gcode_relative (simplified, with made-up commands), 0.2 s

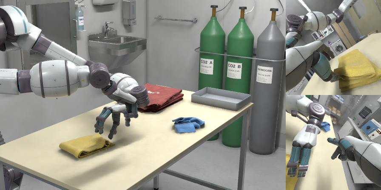R 883 122 155, 0 0 -100, 47 89 0, 0, tips 78 106 107, 24 73 157, 8 54 93. L 762 134 79, -2 -58 -82, 3 82 -58, 68, tips 21 -14 153, 30 -102 154, 5 -103 154. Base. Camera 1885 -1125 764, -56 77 -29, 81 59 0

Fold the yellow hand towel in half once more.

T1 G91 G1 X0.1 Y-0.3 Z-0.6 A-0.3 B0.4 C-1.0 S0.0
T1 M100 (thumb) 3.4 1.5 1.5
T1 M100 (index) -1.2 0.7 -0.7
T2 G91 G1 X-0.7 Y0.1 Z0.6 A0.0 B0.0 C0.0 S60.3
T2 M100 (thumb) 0.0 -4.7 -0.2
T2 M100 (index) 0.0 4.0 0.0
T2 M100 (middle) -0.1 3.8 -0.1
